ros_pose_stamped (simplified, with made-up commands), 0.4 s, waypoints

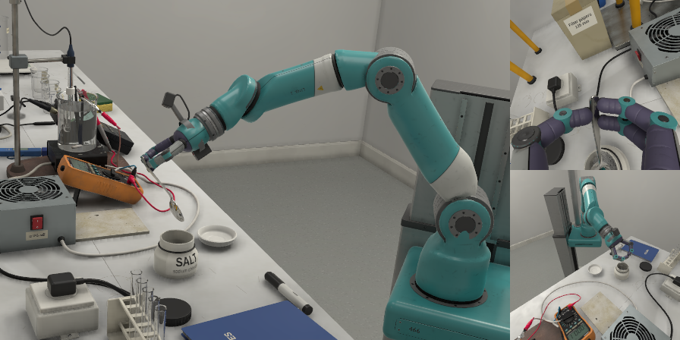R 282 -547 1091, 65 -57 -50, -76 -56 -34, 4, tips 0 -9 107, 10 9 109, -10 9 109. Camera 1486 40 1592, -89 -28 -35, -33 94 9
pose: {position: {x: 0.2823, y: -0.5465, z: 1.0906}, orientation: {x: 0.733, y: -0.462, z: 0.492, w: 0.082}}
gripper: {position: 0.0036}
thumb: {thumb_x: 0.0000, thumb_y: -0.0094, thumb_z: 0.1074}
index: {index_x: 0.0097, index_y: 0.0087, index_z: 0.1095}
middle: {middle_x: -0.0097, middle_y: 0.0085, middle_z: 0.1095}

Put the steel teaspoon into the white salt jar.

pose: {position: {x: 0.2688, y: -0.5573, z: 1.0786}, orientation: {x: 0.674, y: -0.538, z: 0.505, w: 0.051}}
gripper: {position: 0.0000}
thumb: {thumb_x: 0.0000, thumb_y: -0.0044, thumb_z: 0.1044}
index: {index_x: 0.0097, index_y: 0.0036, index_z: 0.1066}
middle: {middle_x: -0.0097, middle_y: 0.0025, middle_z: 0.1055}
